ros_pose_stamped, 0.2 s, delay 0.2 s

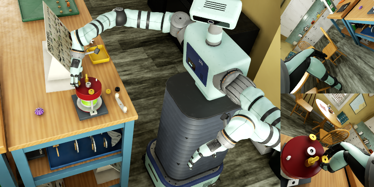R 632 -155 156, -1 -2 -100, 62 79 -2, 18, tips 13 25 104, 20 57 106, 5 55 105. L 356 448 248, 0 0 -100, -100 0 0, 81, tips 13 10 103, 18 -89 104, 3 -90 105. Base. Camera 854 865 1188, -33 -60 -73, -91 40 8
right_pose: {position: {x: 0.6316, y: -0.1553, z: 0.1557}, orientation: {x: -0.326, y: -0.945, z: 0.009, w: 0.001}}
right_gripper: {position: 0.0183}
right_thumb: {thumb_x: 0.0131, thumb_y: 0.0252, thumb_z: 0.1037}
right_index: {index_x: 0.0205, index_y: 0.0570, index_z: 0.1056}
right_middle: {middle_x: 0.0050, middle_y: 0.0552, middle_z: 0.1054}
left_pose: {position: {x: 0.3563, y: 0.4481, z: 0.2485}, orientation: {x: 0.707, y: -0.707, z: 0.000, w: 0.001}}
left_gripper: {position: 0.0806}
left_thumb: {thumb_x: 0.0127, thumb_y: 0.0103, thumb_z: 0.1033}
left_index: {index_x: 0.0178, index_y: -0.0890, index_z: 0.1043}
left_middle: {middle_x: 0.0034, middle_y: -0.0895, middle_z: 0.1053}
base: {forward: 0.0000, left: 0.0000, turn_left: 0.000}

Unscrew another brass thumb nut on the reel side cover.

right_pose: {position: {x: 0.6323, y: -0.1539, z: 0.1550}, orientation: {x: -0.010, y: -1.000, z: 0.000, w: 0.002}}
right_gripper: {position: 0.0194}
right_thumb: {thumb_x: 0.0130, thumb_y: 0.0239, thumb_z: 0.1037}
right_index: {index_x: 0.0203, index_y: 0.0581, index_z: 0.1055}
right_middle: {middle_x: 0.0048, middle_y: 0.0562, middle_z: 0.1050}
left_pose: {position: {x: 0.3561, y: 0.4484, z: 0.2484}, orientation: {x: 0.708, y: -0.707, z: 0.000, w: 0.001}}
base: {forward: -0.0001, left: -0.0001, turn_left: 0.000}
